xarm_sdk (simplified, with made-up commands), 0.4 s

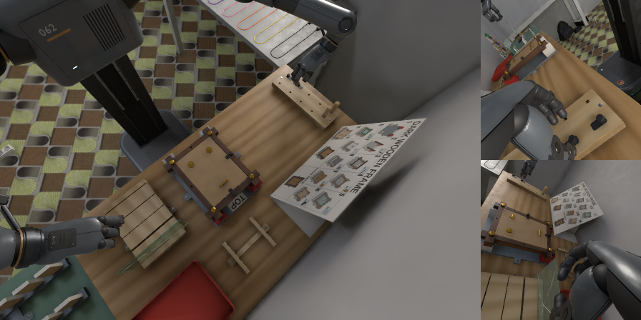R 541 -259 247, 1 1 -100, 49 87 1, 9, tips 17 28 108, 25 64 109, 6 44 75, -13 40 66. L 478 555 68, -1 -2 -100, 4 100 -2, 39, tips 16 -20 123, 26 -75 125, 6 -75 124, -13 -40 66. Base. Camera 751 -66 805, -22 26 -94, 68 73 4
right.set_servo_cartesian([541.3, -259.3, 247.1, 179.2, 0.4, 150.6])
right.set_gripper_position(79)
right.move_thumb(16.9, 28.4, 107.6)
right.move_index(25.5, 63.8, 109.1)
right.move_middle(5.6, 44.0, 74.8)
right.move_ring(-13.1, 40.5, 66.3)
left.set_servo_cartesian([477.9, 555.4, 67.7, -178.9, -0.4, 177.9])
left.set_gripper_position(343)
left.move_thumb(16.5, -19.6, 123.4)
left.move_index(26.1, -74.7, 124.7)
left.move_middle(5.6, -74.8, 124.5)
left.move_ring(-13.1, -40.0, 66.3)
base.move(0.0, 0.0, 0.0)

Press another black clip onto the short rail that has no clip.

right.set_servo_cartesian([541.2, -259.3, 247.1, 179.2, 0.4, 150.6])
right.set_gripper_position(76)
right.move_thumb(16.8, 28.5, 107.6)
right.move_index(25.7, 63.8, 109.0)
right.move_middle(5.6, 44.0, 74.9)
right.move_ring(-13.4, 40.8, 66.1)
left.set_servo_cartesian([480.9, 556.5, 54.6, -179.4, -0.1, 177.4])
left.set_gripper_position(262)
left.move_thumb(16.5, -25.6, 123.4)
left.move_index(26.1, -69.7, 124.7)
left.move_middle(5.6, -69.8, 124.5)
left.move_ring(-13.3, -40.4, 66.0)
